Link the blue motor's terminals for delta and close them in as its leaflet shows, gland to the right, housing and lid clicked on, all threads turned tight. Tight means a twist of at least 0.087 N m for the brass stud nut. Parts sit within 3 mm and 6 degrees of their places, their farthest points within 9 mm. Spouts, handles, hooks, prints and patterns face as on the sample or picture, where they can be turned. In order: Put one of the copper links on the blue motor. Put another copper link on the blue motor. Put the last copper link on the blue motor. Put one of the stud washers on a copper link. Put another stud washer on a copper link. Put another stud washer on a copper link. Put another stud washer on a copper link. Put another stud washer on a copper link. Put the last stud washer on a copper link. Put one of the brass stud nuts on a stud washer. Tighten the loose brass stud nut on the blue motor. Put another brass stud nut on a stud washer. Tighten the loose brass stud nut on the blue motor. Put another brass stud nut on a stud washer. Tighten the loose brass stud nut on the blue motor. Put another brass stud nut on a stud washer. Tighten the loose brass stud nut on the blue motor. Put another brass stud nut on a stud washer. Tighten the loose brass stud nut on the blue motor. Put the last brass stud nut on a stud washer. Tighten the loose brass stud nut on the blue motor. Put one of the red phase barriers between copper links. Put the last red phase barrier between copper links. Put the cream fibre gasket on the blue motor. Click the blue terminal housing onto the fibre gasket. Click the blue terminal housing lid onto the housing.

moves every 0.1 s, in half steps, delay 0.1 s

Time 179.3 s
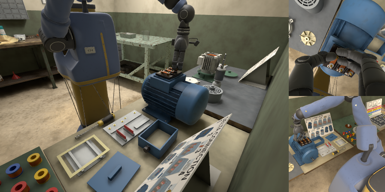C530 R549561439500600500459500409000t500487658i515507658m485512661e441429435

R492498498498608500500
R492500500498608500500i500499500m500493496e503530452
R492500502500606500500e505532454
R492500504500606500500
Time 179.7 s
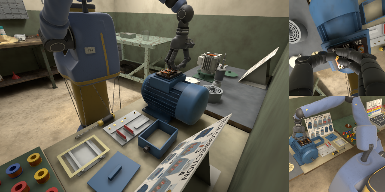C530 R548561437501600500403501476000t500487658i515506658m485512661e440436420

R492500506500608502500
R492500506500606502500
R492500508500604502500e509536464
R494500510500602502500e510534470
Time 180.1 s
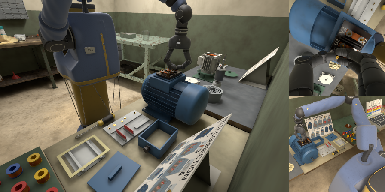C530 R546561437500600500410500544000t500487658i515506658m485512661e441442412

R496500510498602500500
R496500512498602500500
R498500512500602502500
R500500512500602502500e516536478
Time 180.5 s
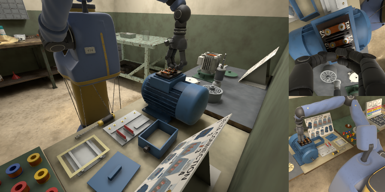C530 R545561439501600500475501597000t500487659i515506658m485512661e442451404

R500500512500602500500e514534480
R502500512500600500500e516536482
R504500512500598500500e518536484
R504500512500598500500e518536486
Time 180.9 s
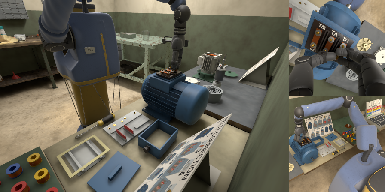C530 R545561440500600500548500588000t500487659i515506658m485512661e444458400

R506500510500598500500e518536488
R506500508500598502500e518534490
R508500508500598502500e520532492
R508500506500598500500e516526494
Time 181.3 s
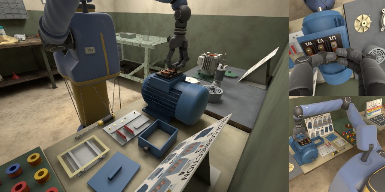C530 R546561441500600500591500542000t500487659i515506658m485512661e447463398

R508500506500594500500e510516498
R506500504500588500500e510512500
R506500504498574500500e504496508
R504500502498558500500t500504498m500495497e498476518
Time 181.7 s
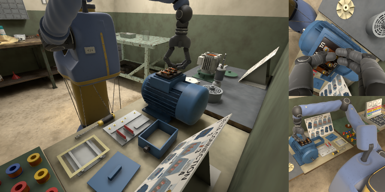C530 R548561441500600500594500467000t500487658i515506658m485512661e449465398

R504498504500536500500t500501499m500498499e494470520
R502496504t500499500i500501500m500501500
R500494504500482500500t500497500i500502500m500502500e496484510
R498494502500454500500t500496500i500504500m500504500
